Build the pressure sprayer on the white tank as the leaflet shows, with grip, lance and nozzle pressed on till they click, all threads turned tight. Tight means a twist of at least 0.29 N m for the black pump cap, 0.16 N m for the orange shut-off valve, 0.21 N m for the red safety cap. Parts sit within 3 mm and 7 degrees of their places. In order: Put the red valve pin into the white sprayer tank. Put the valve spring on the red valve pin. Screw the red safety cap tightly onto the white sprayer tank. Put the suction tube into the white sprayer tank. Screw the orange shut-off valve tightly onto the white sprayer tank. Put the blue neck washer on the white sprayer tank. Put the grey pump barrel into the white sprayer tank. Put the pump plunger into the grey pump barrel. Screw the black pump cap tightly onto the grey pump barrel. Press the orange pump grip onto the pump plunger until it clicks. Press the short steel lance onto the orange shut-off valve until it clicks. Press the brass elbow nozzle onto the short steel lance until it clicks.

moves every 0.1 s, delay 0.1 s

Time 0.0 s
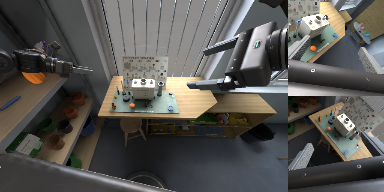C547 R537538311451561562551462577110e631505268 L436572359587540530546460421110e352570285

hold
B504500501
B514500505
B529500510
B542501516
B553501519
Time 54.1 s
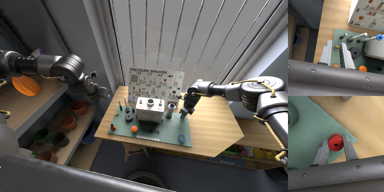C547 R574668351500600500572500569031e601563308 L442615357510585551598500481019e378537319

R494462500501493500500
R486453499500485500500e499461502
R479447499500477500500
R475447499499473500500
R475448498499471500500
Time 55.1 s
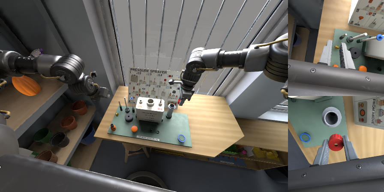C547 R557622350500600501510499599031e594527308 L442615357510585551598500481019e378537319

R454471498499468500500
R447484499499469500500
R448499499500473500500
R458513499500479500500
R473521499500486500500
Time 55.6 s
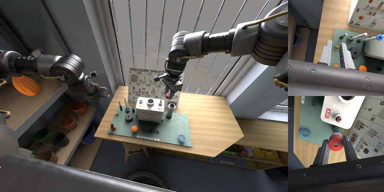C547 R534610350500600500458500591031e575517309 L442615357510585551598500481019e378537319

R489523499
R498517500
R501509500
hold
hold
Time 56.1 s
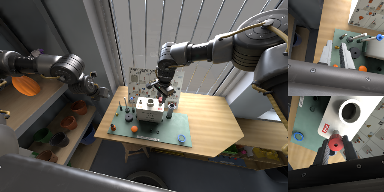C547 R526619349500600500447500585031e569523311 L442615357510585551598500481019e378537319

hold
hold
R501501500
R501502500
R501504500
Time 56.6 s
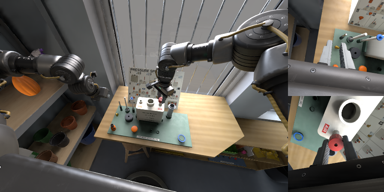C547 R526619349500600500447500585031e569523311 L442615357510585551598500481019e378537319

R500505500
R500506500
R500506500
R500505500
R500505500
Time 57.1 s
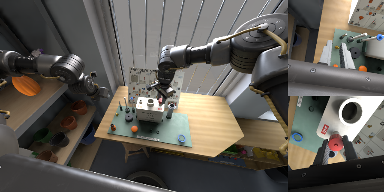C547 R527622350500600500448500585031e569525312 L442615357510585551598500481019e378537319

R500505500
R500505499
R500500500
hold
hold
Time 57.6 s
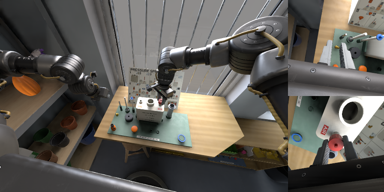C547 R527623350500600500448500585031e569526312 L442615357510585551598500481019e378537319

hold
hold
hold
R500500500500513501500
R500501500500527501500
R500501500500541501500
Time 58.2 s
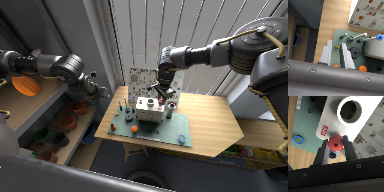C547 R527623350500600500458500591031e569526312 L442615357510585551598500481019e378537319

R500501500500550500500
R500501500500555500500
R500501500500556500500
R500501500500556500500e504507501
R500501500500557501500e502504501
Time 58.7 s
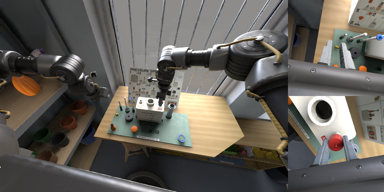C547 R527623350500600500544500590031e572532314 L442615357510585551598500481019e378537319

R500501500500556500500e500500500
R500501500500556500500
R500501500500556500500e501501500
R500501500500556500500e502498499
R500501500501557500500e500496499
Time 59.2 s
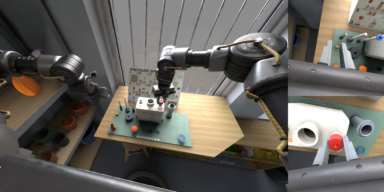C547 R527623350500600500599500512031e572534314 L442615357510585551598500481019e378537319

R501501500500556500500
R501501500500556500500e501501500
R501501500500556501500e501500500
R501501500500556500500e500500500
R500501500500556500500e500500500
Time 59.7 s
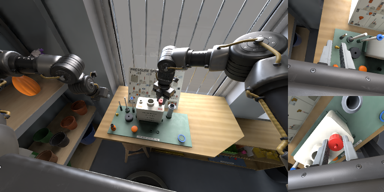C547 R527623350500600500565500424031e573533314 L442615357510585551598500481019e378537319

R500501500500557500500e501501500
R500501500500556501500e501500500
R500501500500556501500e502501500
R500501499500556500500e500500500
R500501499500557500500e501501500
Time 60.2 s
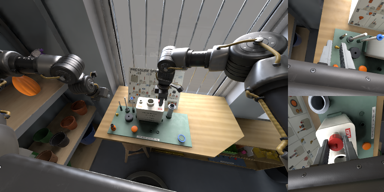C547 R527623350500600500473500404031e572533314 L442615357510585551598500481019e378537319

R500501500500554500500e499500500
R500501500500548500500
R500501500500537500500e502502500
R500501500500522500500
hold
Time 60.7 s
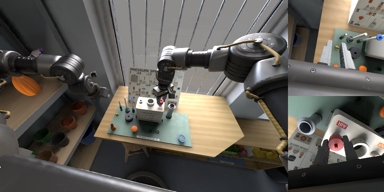C547 R527623350500600500412500453031e573534314 L442615357510585551598500481019e378537319

hold
hold
R500501499500500500510
R500501499500500500509
hold
hold
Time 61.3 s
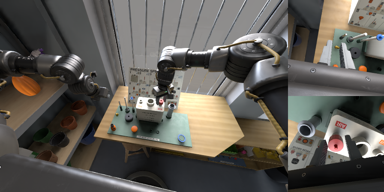C547 R527623349500600500410500457040e573534314 L442615357510585551598500481019e378537319

R500499500500492500500
R500499500500480500500
R500500500500466500500
R500500500501454500500
R500499500500446500500
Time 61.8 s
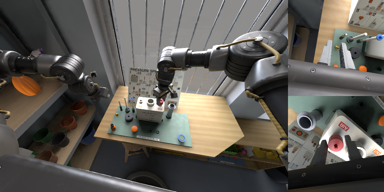C547 R527624350500600500429500430040e572533314 L442615357510585551598500481019e378537319

R501499500500443500500e494485497
R500500500500444500500
R500500500500444500500
R500500500500444500500e492486496
R501500500501444500500
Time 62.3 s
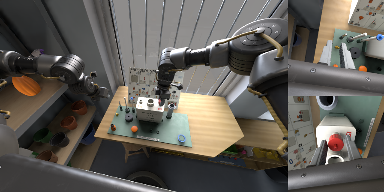C547 R527624350500600500519500402040e569527313 L442615357510585551598500481019e378537319

R500499499501444500500
R500499500500444500500e497495498
R500499500500443500500e500500500
R501501500500444500500e501502501
R501500500500444500500e500499500
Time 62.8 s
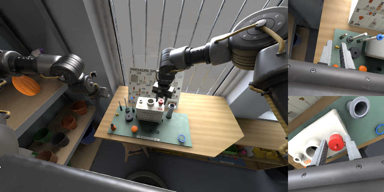C547 R527623350500600500593500462040e567522311 L442615357510585551598500481019e378537319

R500500500500444500500e500500500
R500500500501444500500e500500500
R500500500501444500500e500500500
R500500500500444499500e500501500
R500500500500444499500
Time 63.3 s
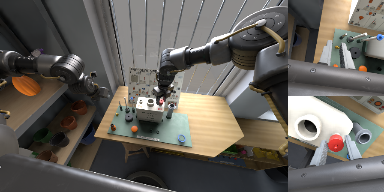C547 R527623350500600501583500556040e567522311 L442615357510585551598500481019e378537319

R500500499500444500500e500500500
R500499499500443500500e502500500
R500500500500444500500e502503501
R500500500500443500500e500500500
R500500500500448500500e500500500
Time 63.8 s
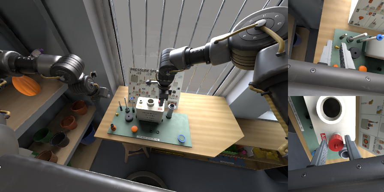C547 R527623350500600501499499600040e567522311 L442615357510585551598500481019e378537319

R500500500500456500500e501500500
R501500500500471500500
R500500500500486500500
hold
R500500499
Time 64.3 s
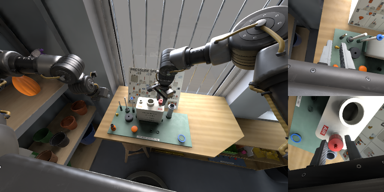C547 R527624350500600500446499584040e566522311 L442615357510585551598500481019e378537319

hold
R500500500500501500460
hold
hold
hold
R500499500
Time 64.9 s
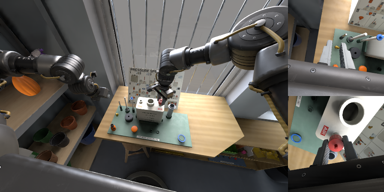C547 R527624350500600500447500585031e566522311 L442615357510585551598500481019e378537319

hold
R500499500500507500500
R500500500500520500500
R500500500500535500500
R500500500500547500500
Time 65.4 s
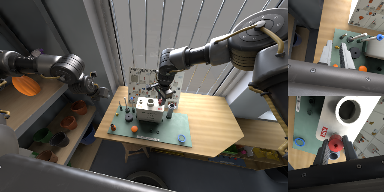C547 R527624350500600500463500593030e567523311 L442615357510585551598500481019e378537319

R501500500500554500500
R500500500500557501500
R500500500500557501500
R500500500500558500500
R500500500500557500500
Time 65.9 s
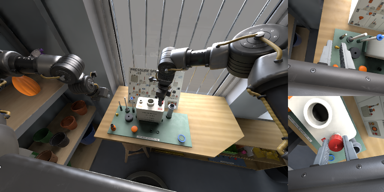C547 R527624350500600500555500584030e571529313 L442615357510585551598500481019e378537319

R500500499500557500500e505511502
R500500499500557501500e503505501
R500500500501557501500e503501500
R500500500500557500500e501501500
R500500500500557501500e500500500
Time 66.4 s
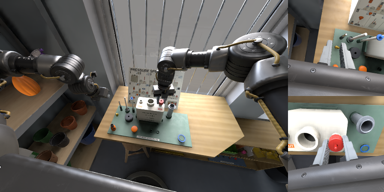C547 R527624349500600500600500499030e572534314 L442615357510585551598500481019e378537319

R500500500500557501500e501500500
R499500500501557501500e500499500
R499500500501558500500
R500500500501558501500e501500500
R500500500500558501500e500499500
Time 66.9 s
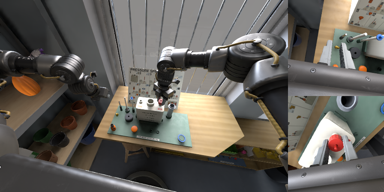C547 R527624350501600500553500415030e572534314 L442615357510585551598500481019e378537319

R500500500500558501500e500498500
R500500500500557500500e501501500
R500500500500557500500e501501500
R500500500501557500500e500500500
R500500500501557500500e501501500
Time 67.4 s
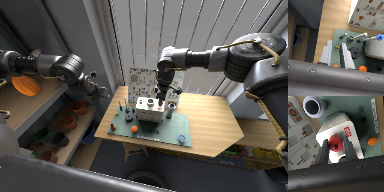C547 R527624350500600500456500410030e572534314 L442615357510585551598500481019e378537319

R500500500501553500500e501500500
R500500500500544500500e500499500
R500500500500530500500
R500500500500515500500
hold
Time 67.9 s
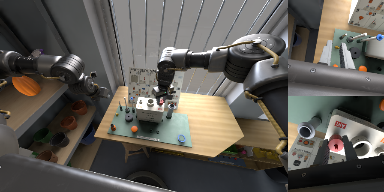C547 R527624349500600500407500464030e573534314 L442615357510585551598500481019e378537319

hold
R500500500501500500510
hold
hold
hold
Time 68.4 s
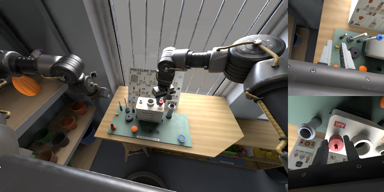C547 R527624350500600500406500466040e573535314 L442615357510585551598500481019e378537319

R500500500500497500500
R500499500500486500500
R500499500500473500500
R500500500500458500500e494489498
R501500500500449499500
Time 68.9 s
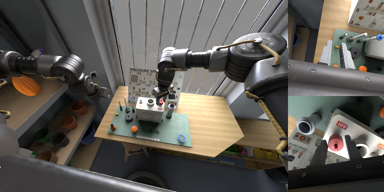C547 R527624350500600500418500443040e573534314 L442615357510585551598500481019e378537319

R500499499500443499500
R500499499500443500500e493486497
R500500500500443500500
R501500500500443500500
R500500500500443500500e492486496
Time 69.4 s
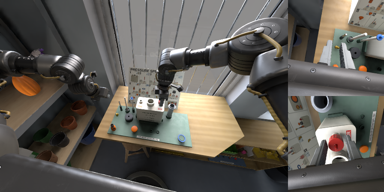C547 R527624350500600500503500400040e569526312 L442615357510585551598500481019e378537319

R500499500500444500500e495490497
R500499500501443500500
R500500499500442500500e500498499
R500500500500442500500e502501500
R500501500500443500500e502503501
